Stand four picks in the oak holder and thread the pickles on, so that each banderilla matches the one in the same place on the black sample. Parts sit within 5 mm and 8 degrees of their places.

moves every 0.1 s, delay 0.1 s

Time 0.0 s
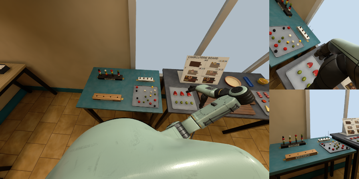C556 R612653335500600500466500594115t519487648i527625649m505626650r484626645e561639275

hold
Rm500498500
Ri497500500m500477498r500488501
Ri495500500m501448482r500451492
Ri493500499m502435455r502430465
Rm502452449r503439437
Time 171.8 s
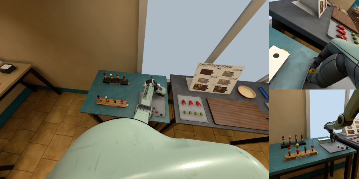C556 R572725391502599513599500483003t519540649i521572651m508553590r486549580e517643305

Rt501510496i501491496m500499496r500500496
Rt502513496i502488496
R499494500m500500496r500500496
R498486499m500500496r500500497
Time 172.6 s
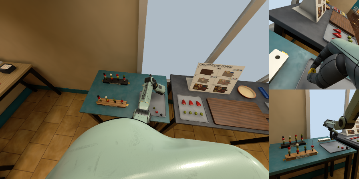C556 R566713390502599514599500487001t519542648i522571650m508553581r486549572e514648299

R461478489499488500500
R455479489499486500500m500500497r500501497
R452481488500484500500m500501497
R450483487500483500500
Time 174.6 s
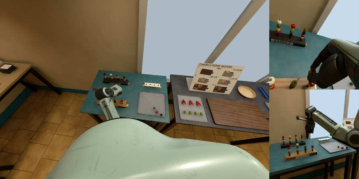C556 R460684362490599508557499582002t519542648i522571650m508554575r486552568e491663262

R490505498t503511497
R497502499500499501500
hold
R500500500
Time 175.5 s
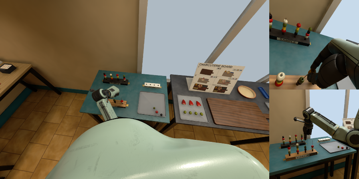C556 R455686361489599507556500583002t520542648i522571650m508554575r486552568e489663262

R499505501
R500508500
R500511500
R500514500
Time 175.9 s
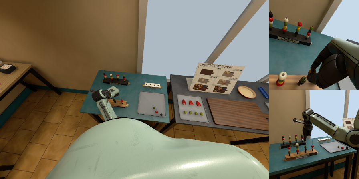C556 R454689362489599507556500583002t520542648i522571650m508554575r486552568e490663261

R500518500
R500522500
R500520500
R500514500
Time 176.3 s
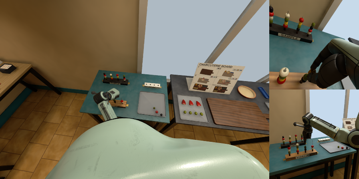C556 R454697362489599507556500583002t520542648i522571650m508554575r486552568e491663259

R500508499
hold
R500501500
hold
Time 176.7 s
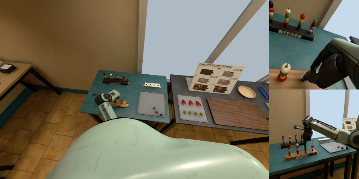C556 R454701362489599507556500583002t520542648i522571650m508554575r486552568e491663258

hold
R500500500t502506498i501494498
R500501500t500501500i500499500
Rt500499500i500501500
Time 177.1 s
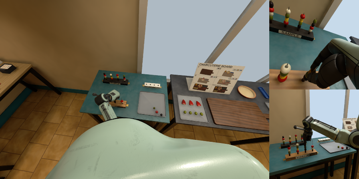C556 R454701362489599508556500583002t520541648i522572650m508554575r486552568e491663258

hold
Rt500499500i500501500
R500499500i500501500
R500494500t500496500i499504500
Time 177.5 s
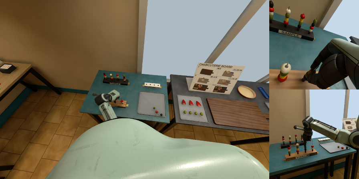C556 R454701362489599508556500583005t520540649i522573650m508554575r486552568e491663258

R501487500t500491500i499508500m500499506r500498505
R508478498t500489500i498511500m500499505r500497508
R518473496500501500500i499508500m500499510r500497508
R532475494500502500500i499504500m500500505r500499506
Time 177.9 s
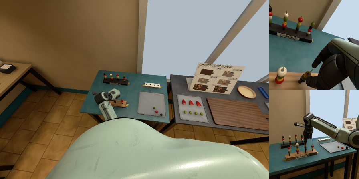C556 R457694361489599508556500583018t520530649i520583650m508553580r486549574e492663258

R543480493500503500500m500501505r500500504
R549488491500504500500m500500503r500500503
R551494491499504500500
R551499491500505499500m499500503
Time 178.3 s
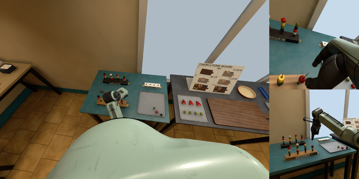C556 R476687358488599508560500580022t520528649i520585650m508553587r486548579e496664253

R551503491500505499500
R550507491500505499500m500500502
R551510492500505499500
R550511492500505499500m500500501
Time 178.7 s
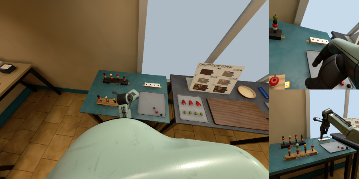C556 R499688354489599509566501575022t520528649i520585650m508552589r486548579e500665245

R550511492500505499500
R550512493500505499500
R550514493501505499500
R549515492501505499500
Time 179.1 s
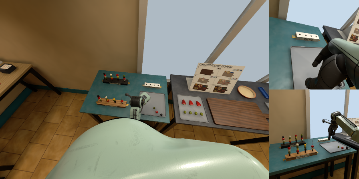C556 R521693350489599509571501571022t520528649i520585650m508552589r486548579e499665240

R548517489500505499500
R547520487500505498500
R544523485500505498500
R541526483500504499500
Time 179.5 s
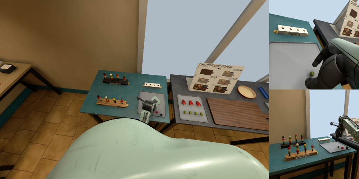C556 R543701345490599510576501566022t520528649i520585650m508552589r486548579e497664238

R536529483500504499500
R527529487
R518527491
R509521495
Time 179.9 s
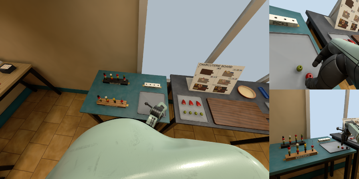C556 R557714339490599511578501562022t520528649i520585650m508552589r486548579e495664238

R503514499
R500506500
R500502500
hold
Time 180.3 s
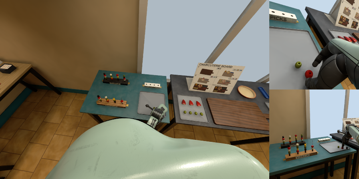C556 R558719338491599511578500562022t520528649i520585650m508552589r486548579e495664238

R500500500
R500501500
R500507501
R501513502500501500500
R501513502
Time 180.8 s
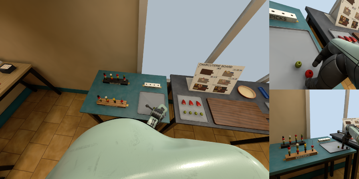C556 R558720338491599511578500562022t520528649i520585650m508552589r486548579e495664238

R501510501
R500505500
hold
R500500500
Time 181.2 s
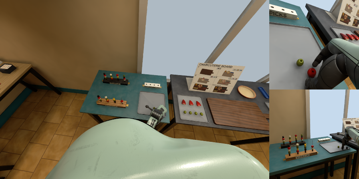C556 R559724338491599511579500562022t520528649i520585650m508552589r486548579e495664238

hold
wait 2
R500501500t500504500i500496500
Rt500507500i501492500
Rt500510500i501489500
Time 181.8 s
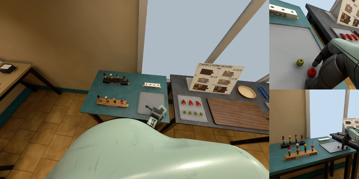C556 R559725338491599511579500562021t520528649i520585650m508552589r486548579e495664238

R500500500t500511500i501489500
Rt500503499i500496499m500500499
R500499500t501507497i501493497m500500497r500501497
R500494500t501511496i502488496m500500496r500500496
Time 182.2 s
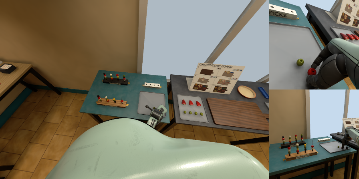C556 R559725339491599511579500562009t519536649i521576651m508552589r486548579e495664239

R498487501i502489497m500500496
R492476504t501512497m500500496r500500497
R484467508500499500500t502512497i501489497m500500496r500500497
R473466513500498500500m500500496r500500497
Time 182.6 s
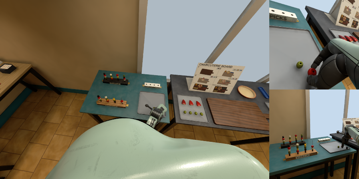C556 R557719339492599511579500561008t519536648i521575650m508553585r486548575e495664238

R463469516500498500500m500500496r500501497
R456473516500497501500m500500496r500501497
R452477515500497501500
R451480513500497501500m500500497r500501497
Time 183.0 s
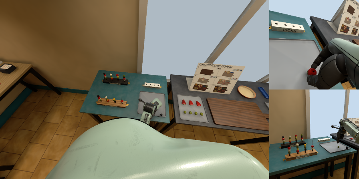C556 R542705345492599511577499564008t519537648i521575650m508553580r486549571e497664237

R449482510500496501500
R448484509499496501500m500501498r500501498
R448485509499497501500
R448485509500497501500t503512497m500501499r500501499
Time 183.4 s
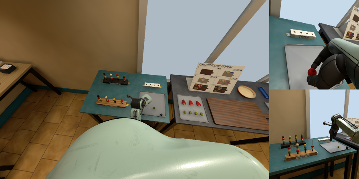C556 R520696350492599510574499567008t519537648i521575650m508553577r486550568e499664238

R448485509500496501500
R447485509499496501500
R447486509499496502500
R447487510500496502500
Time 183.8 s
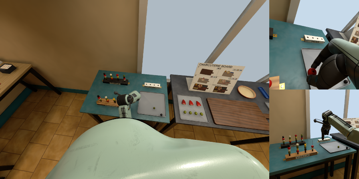C556 R497690354492599510571499570009t520537648i521575650m508554576r486551568e500665245

R448487510500497501500
R448489510499497501500
R449493510499497501500
R455498509
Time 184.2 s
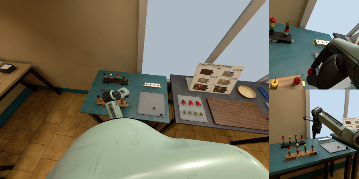C556 R474684358490599510568499573009t520537648i521575650m508554576r486551568e494664256

R464503507
R477505504
R487504502
R494502501
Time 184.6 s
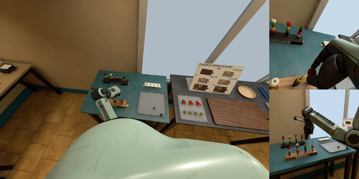C556 R458685361490599509567500574009t520537648i521575650m508554576r486551568e489662263

hold
hold
hold
R497502501
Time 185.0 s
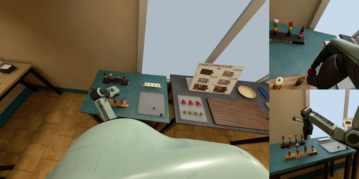C556 R456685361490599509567500574009t520537648i521575650m508554576r486551568e488662264

R494504502
R495504502
R497504501
R499506501
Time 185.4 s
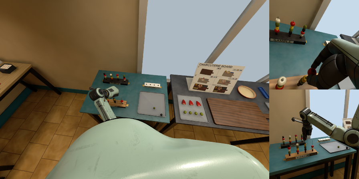C556 R454687362490599509567500574009t520537648i521575650m508554576r486551568e487662264

R500509500
R500513500
R500517500
R500515500
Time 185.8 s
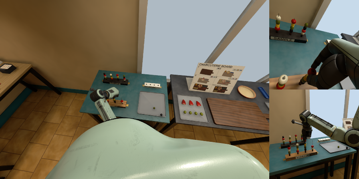C556 R454692362490599509567500574009t520537648i521575650m508554576r486551568e488662263

R500510500
R500505500
hold
hold
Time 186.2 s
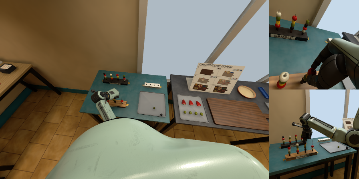C556 R454696362489599509567500574009t520537648i521575650m508554576r486551568e488663262

Rt501509498i501492498
R500501500t500503499i500497499
Rt500499500i500501500
hold
Rt500499500
R500499500i500501500
R500494500t501497500i500503500
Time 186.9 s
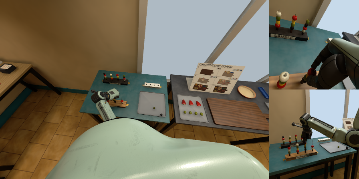C556 R454696362490599509567500574012t519535648i521577650m508554576r486551568e488663262

R501487499t500496500i499504500
R507478498t500497500m500500502r500499502
R516472496500501500500m500499507r500498506
R529475492500504500500i500501500m500499505r500499506
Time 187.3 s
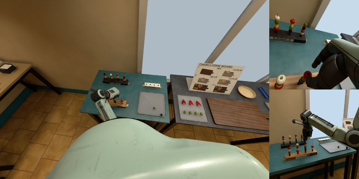C556 R457689362489599509567500574017t519531648i520581650m508554577r486551569e489663262

R541483489500507500500m500499508r500499507
R548491487499511499500m500501505r500499506
R550497486499513499500r500499505
R550503486500514499500m500500503
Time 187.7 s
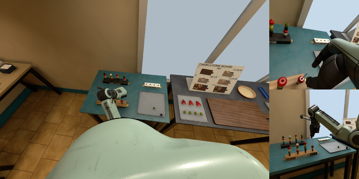C556 R475682357491599510576500565017t519531648i520582650m508553585r486549577e492664259

R549507486500514499500m500500502r500500502
R549510486500514499500m500500502
R549513486500514499500m500500502
R549514486500514499500
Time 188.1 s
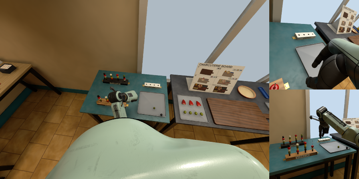C556 R497685350493599512588500548017t519531648i520582650m508553588r486549580e498664251

R549514487500515499500
R548514487500515499500
R548514486500514499500
R549514486500514499500
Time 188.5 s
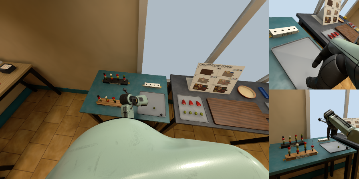C556 R519691344495599513596501528017t519531648i520582650m508553589r486549580e500665244

R549515487500514499500
R548517488500514499500
R547518487499515499500
R546519488500515498500
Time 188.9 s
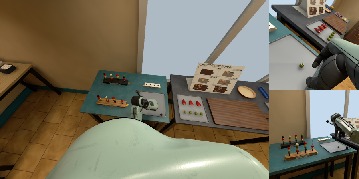C556 R540698339497599514600502507017t519531648i520582650m508553589r486549580e499665242

R546522488500514498500
R544525489500512499500
R540527490500509499500
R530528492500506499500
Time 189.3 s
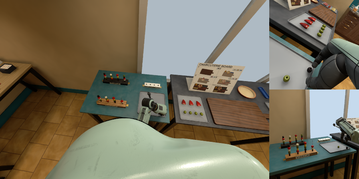C556 R560708334500599514599501488017t519531648i520582650m508553589r486549580e499665245

R520526494
R510520497500501498500
R504513499
R501507500
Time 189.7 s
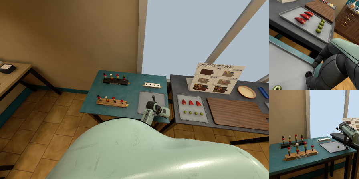C556 R568718331502599514599501484017t519531648i520582650m508553589r486549580e500665246

hold
hold
hold
R501507500
R502514500
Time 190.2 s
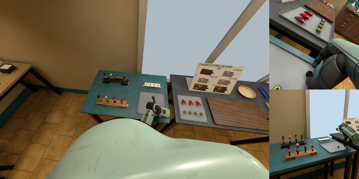C556 R568719331502599514599500484017t519531648i520582650m508553589r486549580e500665246

R502514500
R501510500
R500505500
hold
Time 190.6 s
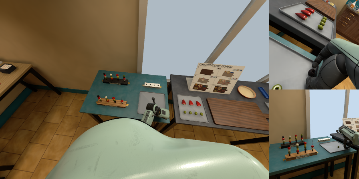C556 R569724331502599514599500484017t519531648i520582650m508553589r486549580e500665246

hold
R500501500i500498500
Rt500504500i500494500
Rt500508500i501491500
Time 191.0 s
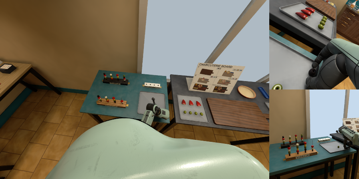C556 R569725331502599514599500484017t519531648i520581650m508553589r486549580e500665246

Rt500510500i501489500
Rt500509500i501494500
Rt500499500i500498499
R499495500t501503499i501494498m500500499r500500499
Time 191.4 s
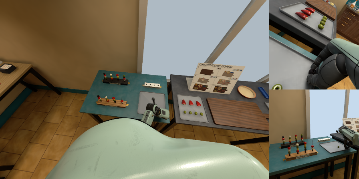C556 R569725331502599514599500484006t519538649i521573651m508553589r486549580e500665246

R498488500t501507497i502489496m500500496r500500496
R493478502500499500500t501512496i502488496
R485470505500497500500m500500496r500500496
R474468508500493500500t501513497i502488497m500500496r500500497
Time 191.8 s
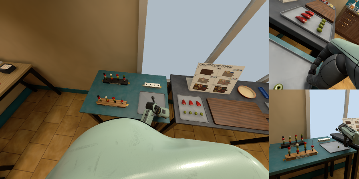C556 R566717332502599514599500485005t520538648i521571650m508553585r486549576e500665246

R464470510499489501500m500500496r500500497
R459474512499487501500m500500496r500501497
R457477513500485501500m500500496r500501497
R455480514500484501500
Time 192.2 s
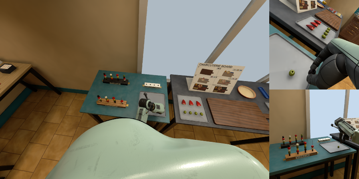C556 R550705337500599514600499502005t520538648i522571650m508553581r486549572e499665243

R454482514500485501500m500500497r500501497
R454483514500485501500m500501497r500501497
R454483514500484501500
R453483515500484501500r500501498
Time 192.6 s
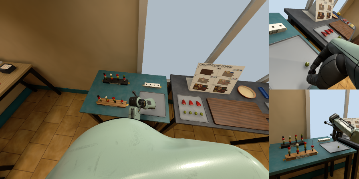C556 R530696343497599513597499525005t520538649i522571650m508554577r486551569e499665241

R453483514500484501500
R454484514500484501500
R454484514500485501500
R453485515500485501500
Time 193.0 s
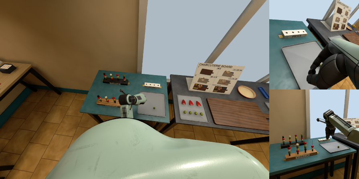C556 R509689349495599512588499547006t520538649i522571650m508554576r486551567e500665244

R452487515500484501500
R452490515500486501500
R454494514500489502500
R461499512499493502500
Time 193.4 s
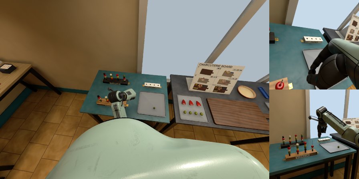C556 R488684355492599511576499565006t520538648i522571650m508554576r486551567e498664251

R469503510500496501500
R479505507
R488505504
R495503501
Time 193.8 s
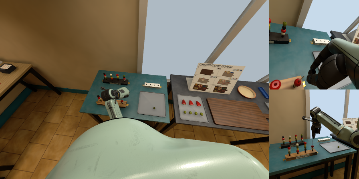C556 R476685359491599510573500568006t520538649i522571650m508554576r486551567e494664257

hold
hold
hold
R497501501
